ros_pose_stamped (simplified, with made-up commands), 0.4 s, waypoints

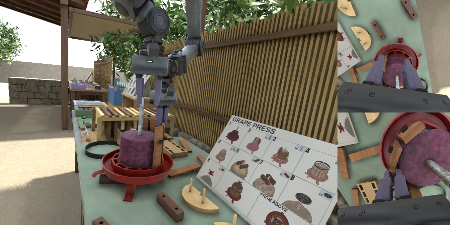R 139 -39 220, -1 0 -100, 94 33 -1, 11. L 205 145 326, 0 0 -100, 98 -18 0, 40. Base. Camera 228 695 396, -15 -97 -18, -99 14 9
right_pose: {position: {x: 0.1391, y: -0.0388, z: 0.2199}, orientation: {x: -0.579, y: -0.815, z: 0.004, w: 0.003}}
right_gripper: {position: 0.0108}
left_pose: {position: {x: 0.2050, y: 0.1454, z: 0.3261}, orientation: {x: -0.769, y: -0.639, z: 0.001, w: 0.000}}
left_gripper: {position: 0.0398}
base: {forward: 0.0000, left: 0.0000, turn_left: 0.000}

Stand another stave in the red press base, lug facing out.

right_pose: {position: {x: 0.1389, y: -0.0387, z: 0.2199}, orientation: {x: -0.579, y: -0.815, z: 0.008, w: 0.001}}
right_gripper: {position: 0.0520}
left_pose: {position: {x: 0.2048, y: 0.1456, z: 0.3261}, orientation: {x: -0.769, y: -0.639, z: 0.001, w: 0.000}}
